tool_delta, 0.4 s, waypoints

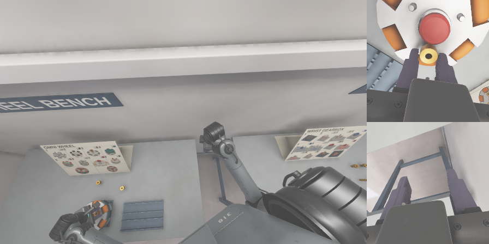R 129 691 176, 0 100 0, 7 0 100, 56. L -487 845 -180, 0 100 0, -55 0 84, 28. Base. Camera 1807, 0 91 42, 100 0 0

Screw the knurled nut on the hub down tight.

R500500500 L502504500499501440506 B500500500
